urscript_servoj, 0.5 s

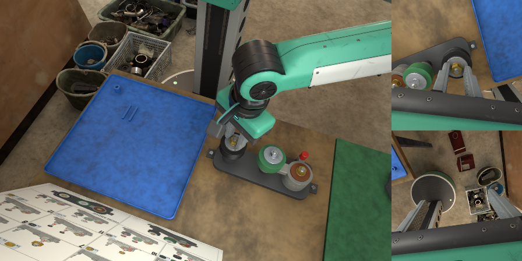R joints 117 76 -84 122 -65 113 -128, 398 -380 1161, 0 0 -100, 0 -100 0, 110. L joints 110 57 -115 118 -84 78 -148, 502 278 950, 0 0 -100, -44 -90 0, 26. Torso joints 604. Camera 822 317 1472, -48 -20 -85, -44 89 4
servoj([2.0431, 1.3285, -1.4631, 2.1376, -1.1431, 1.9717, -2.2373]) # right
rq_move(0) # right
servoj([1.9216, 0.9970, -2.0096, 2.0651, -1.4695, 1.3576, -2.5789]) # left
rq_move(195) # left
set_torso([0.604])

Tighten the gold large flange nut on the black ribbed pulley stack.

servoj([1.9616, 1.0034, -1.9749, 2.0655, -1.4207, 1.4111, -2.5883]) # left
rq_move(197) # left
